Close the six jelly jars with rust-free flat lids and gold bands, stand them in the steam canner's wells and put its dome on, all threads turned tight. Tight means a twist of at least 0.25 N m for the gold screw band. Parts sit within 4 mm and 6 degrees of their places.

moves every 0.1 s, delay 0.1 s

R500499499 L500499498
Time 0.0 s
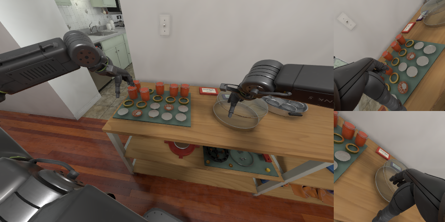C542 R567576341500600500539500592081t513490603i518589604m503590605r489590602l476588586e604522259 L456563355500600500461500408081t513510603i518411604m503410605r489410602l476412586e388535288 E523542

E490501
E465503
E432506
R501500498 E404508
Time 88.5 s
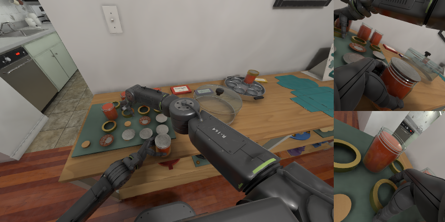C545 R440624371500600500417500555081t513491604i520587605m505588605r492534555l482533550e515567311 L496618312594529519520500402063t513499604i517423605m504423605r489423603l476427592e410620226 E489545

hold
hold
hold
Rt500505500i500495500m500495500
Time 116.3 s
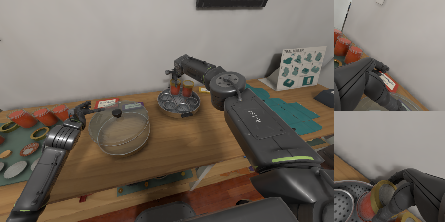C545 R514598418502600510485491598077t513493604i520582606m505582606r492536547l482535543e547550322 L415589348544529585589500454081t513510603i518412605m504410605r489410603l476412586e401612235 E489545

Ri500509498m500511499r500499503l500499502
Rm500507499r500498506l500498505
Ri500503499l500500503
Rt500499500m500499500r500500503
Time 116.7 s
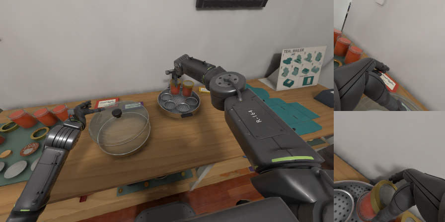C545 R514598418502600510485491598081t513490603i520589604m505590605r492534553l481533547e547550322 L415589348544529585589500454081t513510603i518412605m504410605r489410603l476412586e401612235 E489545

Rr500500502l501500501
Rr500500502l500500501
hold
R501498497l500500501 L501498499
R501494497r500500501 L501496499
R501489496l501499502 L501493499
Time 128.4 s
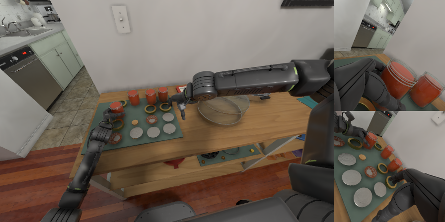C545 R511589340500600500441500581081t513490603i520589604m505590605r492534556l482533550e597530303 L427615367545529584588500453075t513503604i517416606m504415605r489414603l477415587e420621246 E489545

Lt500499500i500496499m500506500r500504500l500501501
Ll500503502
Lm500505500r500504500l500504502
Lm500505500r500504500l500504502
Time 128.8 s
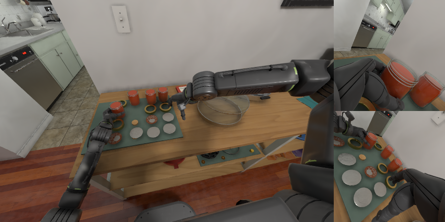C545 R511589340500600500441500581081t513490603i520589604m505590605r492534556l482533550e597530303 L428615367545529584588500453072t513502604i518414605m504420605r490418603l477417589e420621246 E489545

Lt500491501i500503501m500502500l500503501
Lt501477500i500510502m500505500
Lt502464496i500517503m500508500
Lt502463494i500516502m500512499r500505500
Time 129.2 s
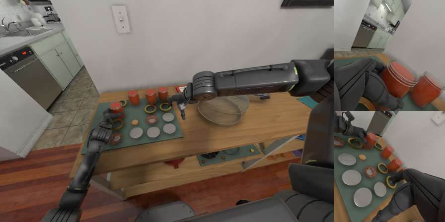C545 R511589340500600500441500581081t513490603i520589604m505590605r492534556l482533550e597530303 L428615367545529584588500453064t513497605i518419606m504420605r490421602l477421590e420621246 E489545

L499498499t502464494i500514502m500514499l500501501
L500493498500501500500m500515499r500506500
L503486496500502500500r500506500
L509473491500504500500
L517464485501505500500
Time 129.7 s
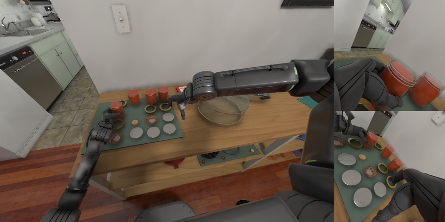C545 R511589340500600500441500581081t513490603i520589604m505590605r492534556l482533550e597530302 L429612365546530583587500451064t512497605i517419607m503421605r489421602l477422591e418620246 E489545

L528458476501508500500
L539459467501511500500e486495493
L548466460500513500500e488497489
L554476455500515500500e493500485
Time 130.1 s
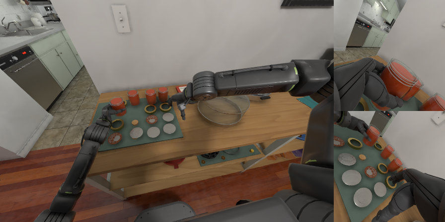C545 R511589340500600500441500581081t513490603i520589604m505590605r492534556l482533550e597530302 L439600358554529579583500444064t512497605i517419607m503421605r489421602l477423591e414619243 E489545

L558485452500516500500e498503482
L560493451500517500500e501505480
L560500451500517500500e504507479
R498499499500499500500 L560505451501517500500e506508477
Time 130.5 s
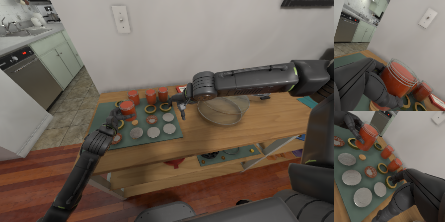C545 R511590340500600500441500581081t513490603i520589604m505590605r492534556l482533550e597530302 L459596342567530568572500430064t512497605i517419607m503421605r489421602l477423591e415621237 E489545

R492499498500498500500 L559511451501517499500e509508475
R483500497500496500500 L558516452500516499500e512508473
R467505495500492500500 L555524454500515500500e514508470
R452511494500488500500 L551530458500514500500e514507469
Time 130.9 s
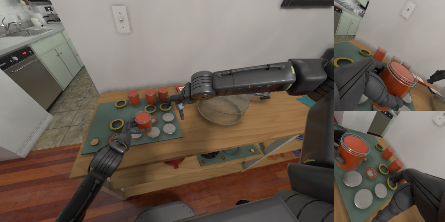C545 R508590339500600500439500579081t513490603i520589604m505590605r492534556l482533550e593529305 L479600325578529555558500418064t512497605i517419607m503421605r489421602l477423591e419624227 E489545

R438519493500483500500 L543535464500512500500e511505470
R429526492500479501500 L533536472500509499500i499514502r501507500e508502474
R425532491500477501500 L521531482500506499500e504500480
R426536490501477501500 L511525489500504500500e502499487
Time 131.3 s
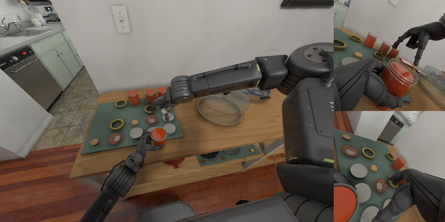C545 R487597337501600499424501565081t513490603i520589604m505590605r492534556l482533550e573531316 L494612314584529545547500412065t512497605i517418606m503421605r489422602l477423591e423626218 E489545

R433537491501479501500 L505516494
R444535492501482501500 L502509497
R460528494501487502500
R474520496501492502500 L500501499
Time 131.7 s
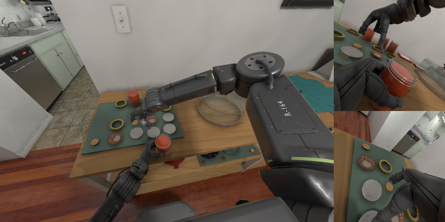C545 R463610334501600499410501543081t513490603i520589604m505590605r492534556l482533550e555539321 L496618312586529543545500410065t513497605i516418606m503421605r489422602l477423591e424626216 E489545

R487511498
hold
hold
R501500499500500500500
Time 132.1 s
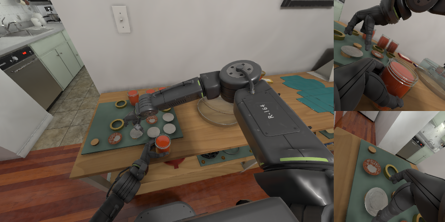C545 R460613334500600500408500540081t513490603i520589604m505590605r492534556l482533550e551542321 L496618312586529543544500410065t513497605i517418606m503421605r489422602l477423591e424626216 E489545

hold
hold
R500499499
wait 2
Ri498500500m500492500
Ri496500500m499474495
Ri494500500m499455478
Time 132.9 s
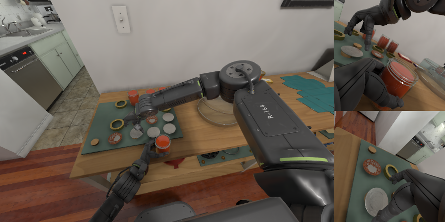C545 R460613334500600500408500540081t513490603i519590604m505581605r492534556l482533550e551542321 L496618312586529543544501410065t513497605i517418606m503421605r490422602l477423591e423626216 E489545

Ri494500500m500456461
Rm501472463
Rm501490481
Rm500498494 Lt501465494i500514502r500507501
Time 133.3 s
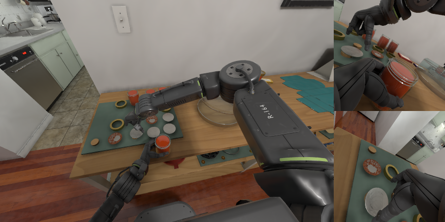C545 R460613334500600500408500540060t513490603i513588604m505537566r492534556l482533550e551542321 L496618312586529543544501410065t513497605i517418606m503421605r490422602l477423591e423626216 E489545

Rm500500497
R501501500t499503501i500498501
R501505500t500505502i500494502
R502512500t500517503i500482503m500500497r500500498l501500498e497506501 Lr500505500
R502520500t500504501i500496501m500500499r500499500l501500500e497509501
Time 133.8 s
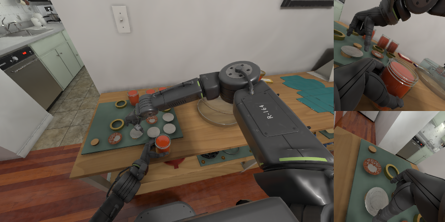C545 R460615334500600500408500540051t513496605i513581606m505537562r492534555l482533550e551543322 L496618312585530543545500410065t513497605i517419607m503421605r489422603l477423591e424626216 E489545

R502524500t500497499i500505498r500499500
R501522500i500511498m500500501r500500501
R501516500
hold
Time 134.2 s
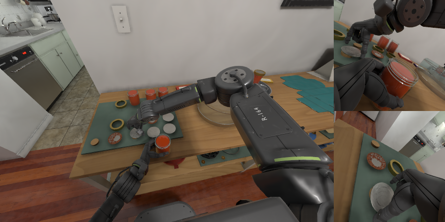C545 R460622335500600500408500540055t513493604i513586605m505537562r492534556l482533550e550547322 L496618312585530543545500410065t513497605i517419607m503421605r489422603l477423591e424626216 E489545

hold
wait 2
Rt500505500i500496500
Rt500507500i500494500
hold
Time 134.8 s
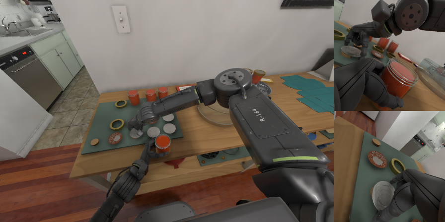C545 R460623335500600500408500540050t513497604i513582605m505537562r492534556l482533550e550548322 L496618312585529543545500410065t513497605i517419607m503421605r489422603l477423591e424626216 E489545

Rt499506500i500495500 Lt500464494r500506500
Rt499507500i500494500
Rt500507500i500493500
Rt500504501i500497501
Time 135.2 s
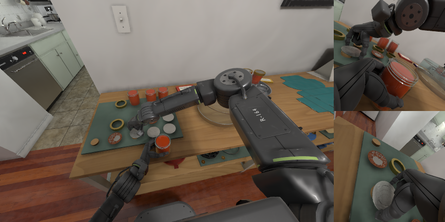C545 R460623335500600500408500540043t512502604i513578605m505537562r492534556l482533550e550548322 L496618312585529543545500410065t513497605i517419607m503421605r489422602l477423591e424626216 E489545

Rt500508501i500493501m500500498r500500498l500500499
Rm500500497l500500498
Rr500500497
Rt501507500m500500497l500500498
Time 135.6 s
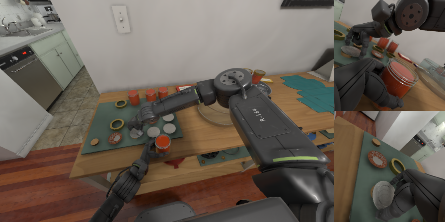C545 R460623335500600500408500540043t512502605i512578605m505537560r492534554l482533548e550548322 L496618312586529543545500410065t513497605i517419607m503421605r489422602l477423591e424626216 E489545

hold
Rm500500497r500500498l500500498
hold
hold
R500497499
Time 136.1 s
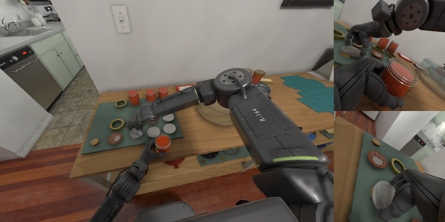C545 R460623335500600500408500540043t513502604i512578605m505537556r492533551l482533546e550548322 L496618312586529543545500410065t513497605i517419607m503421605r489422602l477423591e424626216 E489545

R501494499t500507501r500501499l500501499
R503486498
R506478496
R513468492
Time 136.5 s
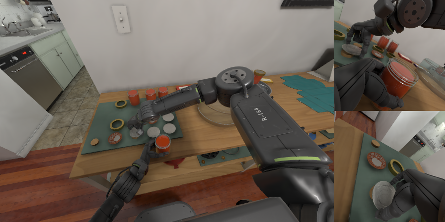C545 R461619334500600500408500540043t513502605i512578605m505537556r492534550l482534545e551545322 L496618312586529543545500410065t513497605i517419607m503421605r489422602l477423591e424626216 E489545

R520460487e524472495
R529457481e532469492
R537456475e540468488
R544461471e547473485
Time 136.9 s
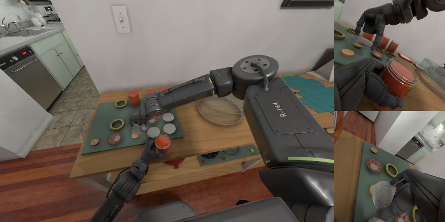C545 R470606329500600501409499540043t513502605i512578605m505537556r492534550l482534545e562535319 L496618312586529543545500410065t513497605i517419607m503421605r489422602l477423591e424626216 E489545

R549469468e552477481
R550480467
R548492468
R541501472
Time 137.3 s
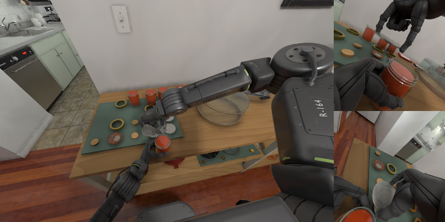C545 R486597319499600501409499540043t513502605i512578605m505537556r492534550l482534545e580530313 L496618312586529543545500410065t513497605i517419607m503421605r489422602l477423591e423626216 E489545

R532508478
R522510485 Lt499465494i500512502
R513510491
R506507495
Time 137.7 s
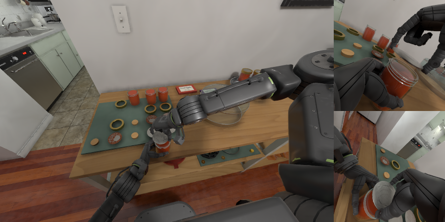C545 R495600313499600500408499540043t513502605i512578605m505537556r492534550l482534545e588533310 L495618312585530543545500410065t512497605i517418606m503421605r489422602l477423591e423626216 E489545

hold
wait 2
R500500499
R501501499
R501503499
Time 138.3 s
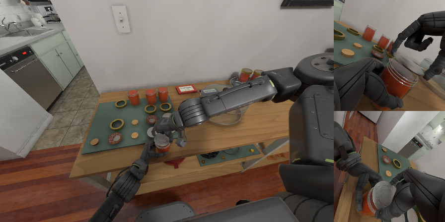C545 R496601312500600500408500540043t513502605i512578605m505537556r492534550l482534545e589533310 L496618312585529543545500410065t512497605i517418606m503421605r489422602l477423591e423626216 E489545

R501506499
R500507499t499507500r500501499
R500506499
R500505499
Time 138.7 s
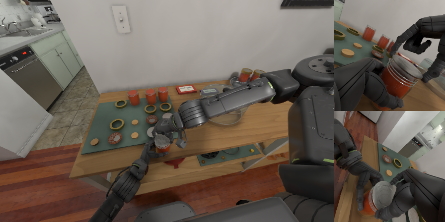C545 R496603312500600500408500540043t512502605i512578605m505537556r492535550l482534545e589535310 L496618312586529543545500410065t512497605i517418606m503421605r489422602l477423591e423626216 E489545

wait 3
Rt501505500i501494500
Rt500502500i500498500
Rt500499500i500501500
Rt500499500i500501500
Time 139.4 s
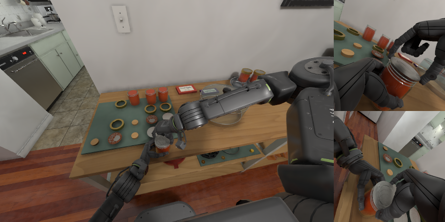C545 R496604312500600500408500540047t511500604i512581605m505537556r492535549l482534545e589536311 L496618312586529543545500410065t512497605i517418606m503421605r489422602l477423591e423626216 E489545

Rt500498500i500502500
Rt500497500i500502500
Rt500494500i500505500m500500501r500500501l500500501
Rt501490499i500509499m500500503l500499502
Rm500500505r500500503l500499503
Rl500499503
Rm500500503l501499502
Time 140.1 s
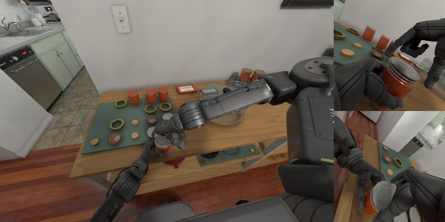C545 R496604312500600500408500540061t512490603i512589604m505537560r492535552l482533548e589536311 L496618312586529543545500410065t512497605i517418606m503421605r489422602l477423591e423626216 E489545

Rr499500502l501499502
Rm500500501l500500501
Rl500500501
Rr500500501
hold
R500499500r500499501
R498495500
R495491502500499500500r500499501
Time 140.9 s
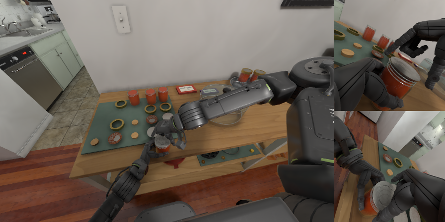C545 R496604313500600500408500540061t512490603i512590604m505537562r491534555l482533550e588535310 L496618312586529543545500410065t512497605i517418606m503421605r489422602l477423591e423626216 E489545

R486487507500498500500
R474485514500497500500e475484508
R458486522500496500500e459484514
R445490529501494500500e446489518
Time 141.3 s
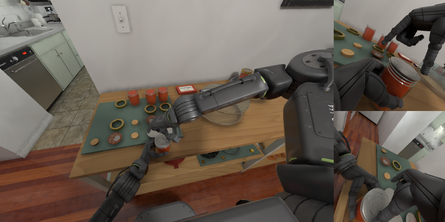C545 R488599317500600499407501537061t512490603i512590604m505537562r491534555l482533550e581531313 L495618312586530543545500410065t512497605i517418606m503421605r489422602l477423591e423626216 E489545

R435498534501493500500e437500520
R431506536501492501500e433510518
R429512537500491501500
R429516537501491501500
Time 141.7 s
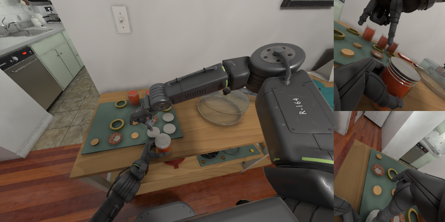C545 R462601331501600499404502527061t512490603i512589604m505537562r491534555l482533550e558532319 L496618312586529543545500410065t512497605i517418606m503421605r489422602l477423591e423626216 E489545

R430519537501492501500 Lm500513499r501507501
R432522536501492502500
R438524533501493502500
R447524528502494502500 Lr500505500
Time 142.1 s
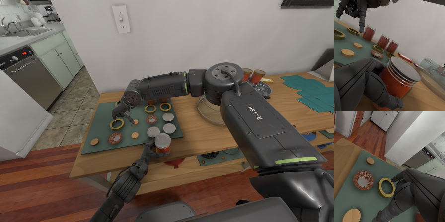C545 R442607342501600499402501518061t512490603i512589604m505537562r491534555l482533550e535548320 L496618312586529543545500410065t512498605i517418606m503422605r490422603l477423591e424626216 E489545

R462521520e452541486
R475516512501498501500e467534486
R488510506
hold
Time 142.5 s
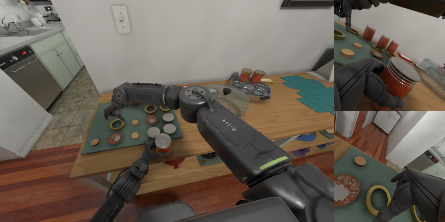C545 R431613347500600499401500515061t512490603i512589604m505537562r491534555l482533550e521559315 L496618312586529543545500410065t512498605i517418606m503422605r489422603l477423591e424626216 E489545

R500502501
hold
hold
hold
hold
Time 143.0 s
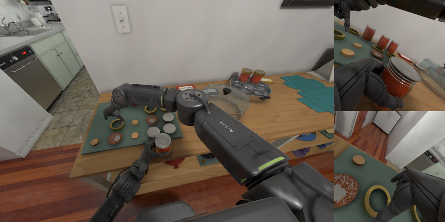C545 R430614348500600500401500515061t512490603i512589604m505537562r491534555l482533550e521560315 L496618312586529543545500410065t512498605i517418606m503422605r489422603l477423591e424626216 E489545

hold
hold
R501499500
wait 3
Ri501500500m500500501
Ri502500500m500501510
Ri505500500m499511529
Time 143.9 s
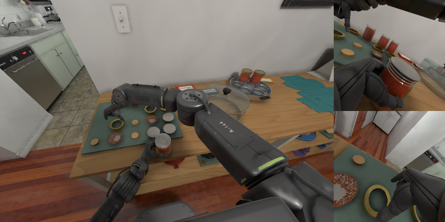C545 R431614348500600500401500515061t512490603i513589604m505537563r491534555l482533550e520560315 L496618312586529543545500410065t512498605i517418606m503422605r489422603l477423591e424626216 E489545

Ri506500500m499537540
Ri505500501m500549533 Lt501464494i500512502r500506501
Rm501542516
Rm501524502
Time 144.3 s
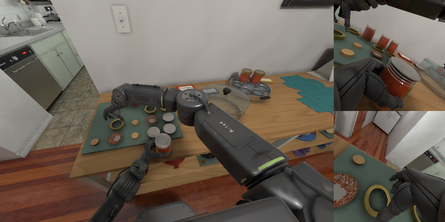C545 R431614348500600500401500515080t512490603i519590604m504574605r491534555l482533550e520560315 L496618312586529543545500410065t512498605i517418606m503422605r489422603l477423591e424626216 E489545

Lr500504500
hold
R501502499t500502501i500497501m500499500
R501507499t500506502i500495502m500496501r500500498l500500499
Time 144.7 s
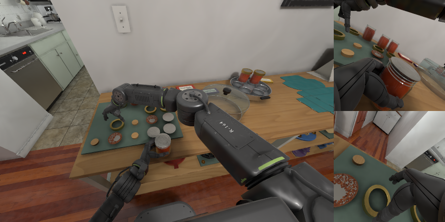C545 R431614348500600500401500515081t512490603i520589604m505589605r491534555l482533550e520560315 L496618312586529543545500410065t513498605i517418606m503422605r489422603l477423591e424626216 E489545

R501515498t500502500i500498501m500499500r501500500l501500500e500515497
R501523498m500499500r500500501l500500501e497519496
R502524499i500502499r500500501l500500501e496520496
R501520499t500498500
